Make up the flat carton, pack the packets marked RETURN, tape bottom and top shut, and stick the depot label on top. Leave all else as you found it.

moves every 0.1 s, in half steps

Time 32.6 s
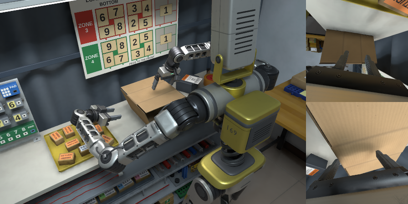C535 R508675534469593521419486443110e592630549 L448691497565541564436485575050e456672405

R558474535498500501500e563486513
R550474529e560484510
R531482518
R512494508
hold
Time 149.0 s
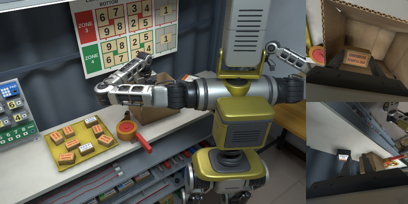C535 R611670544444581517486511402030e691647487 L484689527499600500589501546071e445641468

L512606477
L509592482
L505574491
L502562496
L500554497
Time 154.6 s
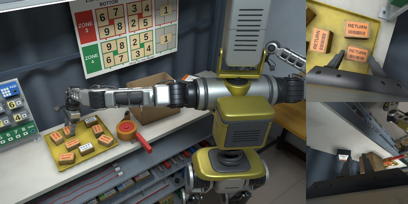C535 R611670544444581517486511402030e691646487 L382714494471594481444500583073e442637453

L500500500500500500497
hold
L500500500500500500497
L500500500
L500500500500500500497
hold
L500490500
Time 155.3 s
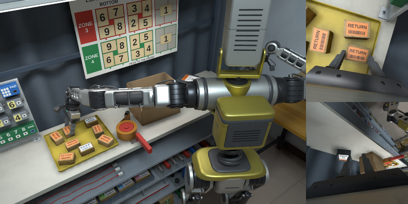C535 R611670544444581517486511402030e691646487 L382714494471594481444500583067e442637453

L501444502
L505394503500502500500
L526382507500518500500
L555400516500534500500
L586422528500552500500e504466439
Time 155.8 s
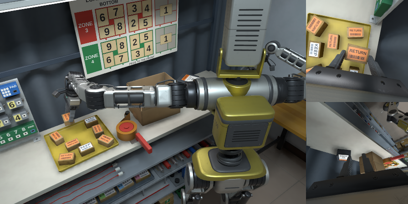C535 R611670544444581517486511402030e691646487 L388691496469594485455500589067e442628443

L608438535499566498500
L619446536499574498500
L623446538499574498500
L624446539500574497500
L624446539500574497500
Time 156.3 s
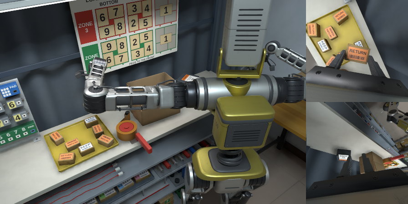C535 R611670544444581517486511402030e691646487 L419675506466594506518500598067e444622431

L624448539500574500500
L626452541500572500500e496512517
L628464547499562498500e488524539
L629478551499552498500e486530567
L630492556499544498500
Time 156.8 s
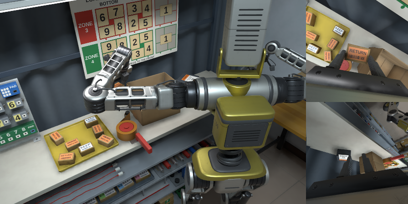C535 R611670544444581517486511402030e691646487 L452664518475594524571501571067e442626438

L628500557500540497500
L628504557500536497500
L620502553500532500500
L575500534500520500500
L526500512
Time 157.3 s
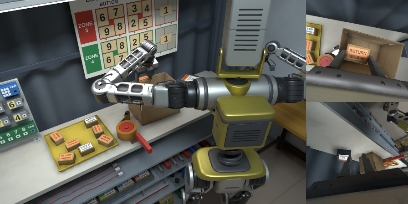C535 R611670544444581517486511402030e691646487 L482664531483594530589501546067e444636466

hold
hold
hold
hold
L499500498
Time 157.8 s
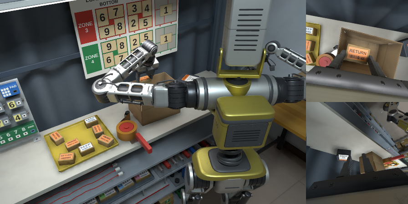C535 R611670544444581517486511402030e691646487 L482664532484594530589500546067e444636466

L497500497
L499500498500502500500
hold
hold
L498556507
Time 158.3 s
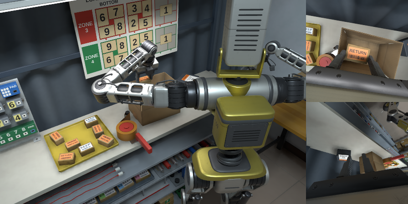C535 R611670544444581517486511402030e691646487 L482664531484594530589500546067e444636465

L496612514
L492636515
L492632515
L493626514
L496614511
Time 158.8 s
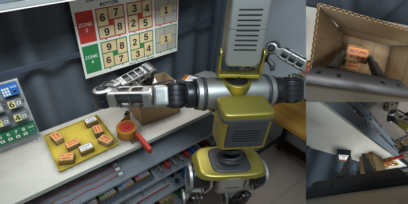C535 R611670544444581517486511402030e691646487 L480697535484594530589500546067e444642463

L497594505
L498572501e504514507
L500540500
L501512502500500500514
L500502500500500500500
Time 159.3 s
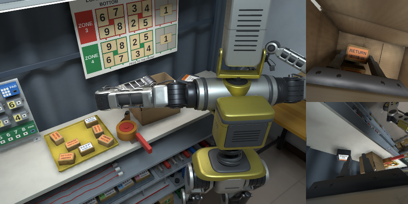C535 R611670544444581517486511402030e691646487 L480713536484594530589500546072e445646464

hold
hold
L502490499
L502444496
L503392495500500500497
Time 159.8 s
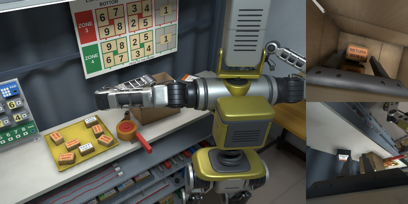C535 R611670544444581517486511402030e691646487 L480708536484594530589500546081e444644464

L505368491
L508368485500500500497
L506370482500500500497
L497376481500496500497
L466406471498486501497
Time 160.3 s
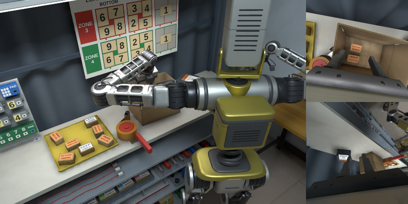C535 R611670544444581517486511402030e691646487 L481673532484594531588500547074e443637462

L430442460497474500500
L398474450499462498500
L383490444500456500500
L376496442500454500500
L376500442500452500503
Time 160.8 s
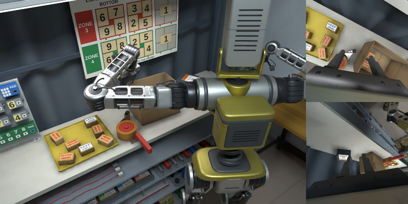C535 R611670544444581517486511402030e691646487 L455665518475594523568500574072e442626440

L377512444500448500500e513474429
L380526447500446500500
L381538451498444501500
L381548451498442501500
L382552453500440503500
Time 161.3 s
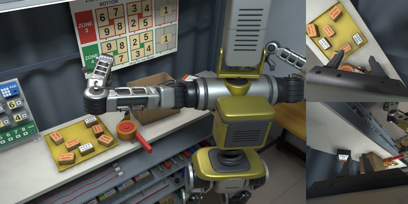C535 R611670544444581517486511402030e691646487 L422673504467594508523500597075e445621427

L383552454501440502500
L386554454500440500500
L386554454500440500500
L386554454498440501500
L390552456498442501500
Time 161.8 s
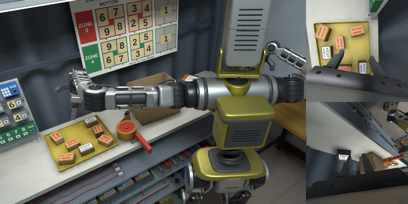C535 R611670544444581517486511402030e691646487 L391687490468594488466500594075e443623434

L408546465500450500500
L424538472501460502500
L434534477500464503500
L454524486498474501500
L483512498500490500500
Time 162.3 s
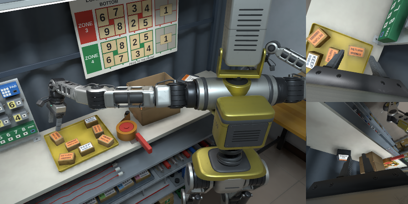C535 R611670544444581517486511402030e691646487 L370696481474594477434500575075e441634451

hold
hold
hold
hold
hold
hold
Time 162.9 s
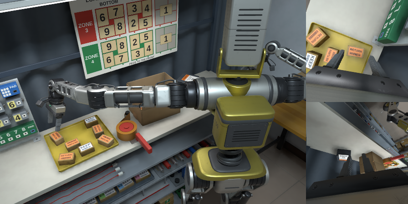C535 R611670544444581517486511402030e691646487 L370697482474594477434500575075e441634451

hold
L500530500500500500505
L500556497500500500507
L499564498
L500558500
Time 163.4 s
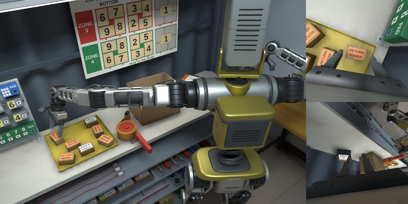C535 R611670544444581517486511402030e691646487 L370708481474594477434500575082e442637454

L500552500
L500546500500500500497
L500528500
L500510500500500500497
L500500497500500500497
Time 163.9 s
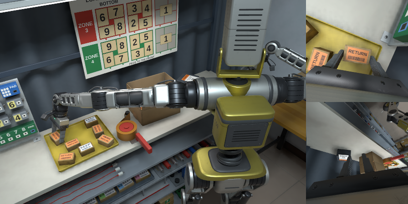C535 R611670544444581517486511402030e691646487 L370716481474594477434500575076e443641458

L500500500500500500497
L500498500500500500497
L501500502500500500497
L500500500500500500497
hold
hold
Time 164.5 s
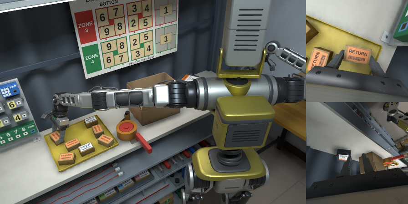C535 R611670544444581517486511402030e691646487 L370716481474594477434500575072e443641457

L500490500
L500444500
L504396502500504500500
L526386509500516500500
L552404522500530500500
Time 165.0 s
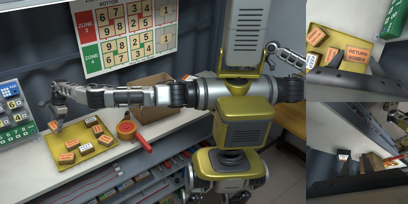C535 R611670544444581517486511402030e691646487 L374696483472594480440500580072e441632448

L577430532500544500497e504456421
L594448541500556500500
L608458545499562498500
L616456549499566498500
L619456552500568497500
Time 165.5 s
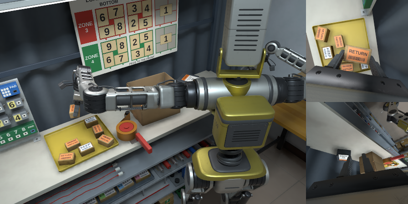C535 R611670544444581517486511402030e691646487 L401681495465594497490500600071e444622430

L619454552500568497500
L620454550499568498500
L622456552500568500500e502502493
L622456552500568497500e497512505
L623456551500568497500e493516519
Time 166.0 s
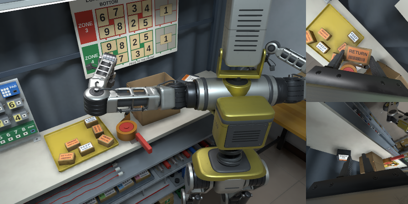C535 R611670544444581517486511402030e691647487 L433668508470594517550500586071e445621426

L625464552499558498500
L624476555499548498500
L624490558500536497500
L623498559500524497500
L623502559500518500500
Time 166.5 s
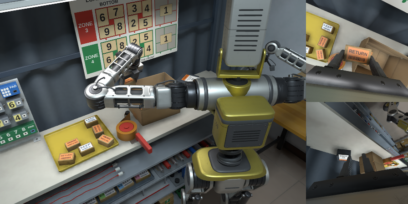C535 R611670544444581517486511402030e691646487 L466664524478594526577500563071e441629446

L621502560500518500500e513548640
L623502559500520500500e530542639
L623500559502520499500e544530633
L624502558500518497500e552508621
L618500557500518500500e556478607
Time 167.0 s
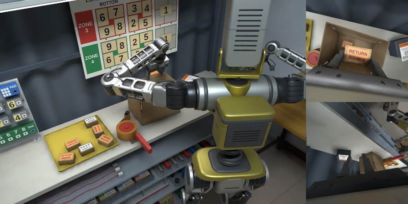C535 R611670544444581517486511402030e691646487 L499664540483594530587500549071e450638482

L582500539500512500500e542474569
L533500514e514488523
Le500496500
hold
hold
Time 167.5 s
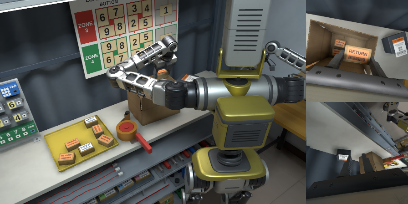C535 R611670544444581517486511402030e691646487 L506664543484594530589500546071e455634491

hold
L497548505
L493594511
L493614514
L493610514
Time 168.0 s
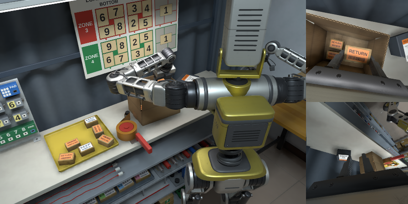C535 R611670544444581517486511402030e691646487 L505684546484594530589500546071e454641489

L493610514
L492606515
L495592509
L498574504
L498560501
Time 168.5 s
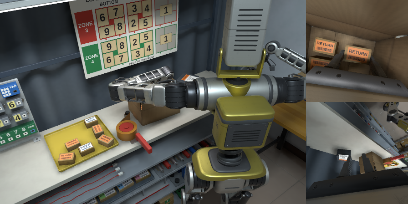C535 R611670544444581517486511402030e691646487 L503709548484594530589500546071e455650487

L500552500
L500532500
L500512500500502500514
hold
L500500500500500500500
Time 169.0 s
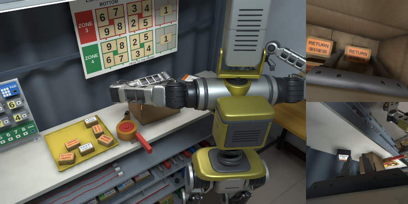C535 R611670544444581517486511402030e691646487 L503714548484594530589500545085e456653487

hold
L502490499
L500442497
L502390496500500500497e491456505
L507364489e491446508
L507362484500500500497e494446508
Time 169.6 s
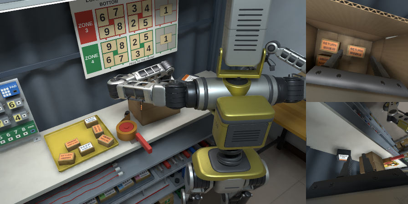C535 R611670544444581517486511402030e691646487 L504695547485594531589500545082e454645487

L507366481
L500374479498498501497
L470406465496494498500
L435442450493490495500
L404474435493488495500
